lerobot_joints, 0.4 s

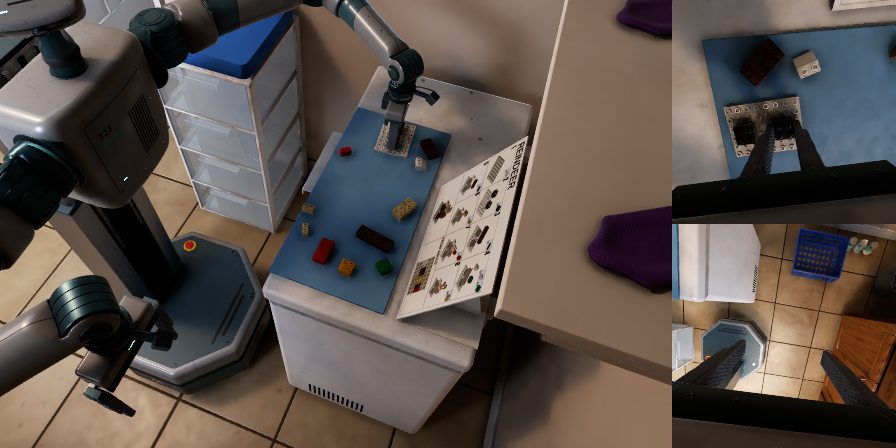R joints 131 78 -112 132 -72 98 -127, 392 -408 1083, 0 0 -100, 0 -100 0, 128. L joints 91 59 -103 93 90 -78 36, 609 436 885, 0 0 -100, 3 -100 0, 30. Torso joints 703. Base. Camera 768 -540 1927, -17 52 -84, 94 34 1
{"right_j1.pos": 130.7, "right_j2.pos": 78.4, "right_j3.pos": -112.1, "right_j4.pos": 131.6, "right_j5.pos": -72.2, "right_j6.pos": 98.2, "right_j7.pos": -127.1, "right_grip.pos": 100, "left_j1.pos": 91.3, "left_j2.pos": 59.4, "left_j3.pos": -103.5, "left_j4.pos": 93.2, "left_j5.pos": 90.0, "left_j6.pos": -77.5, "left_j7.pos": 35.6, "left_grip.pos": 24, "t1.pos": 702.7, "forward.pos": 0.0, "left.pos": 0.0, "turn_left.pos": 0.0}

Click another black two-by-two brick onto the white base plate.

{"right_j1.pos": 130.8, "right_j2.pos": 78.5, "right_j3.pos": -112.0, "right_j4.pos": 131.6, "right_j5.pos": -72.1, "right_j6.pos": 98.3, "right_j7.pos": -127.1, "right_grip.pos": 100, "left_j1.pos": 91.3, "left_j2.pos": 59.6, "left_j3.pos": -103.4, "left_j4.pos": 93.5, "left_j5.pos": 89.9, "left_j6.pos": -77.7, "left_j7.pos": 35.8, "left_grip.pos": 32, "t1.pos": 702.1, "forward.pos": 0.0, "left.pos": 0.0, "turn_left.pos": 0.0}
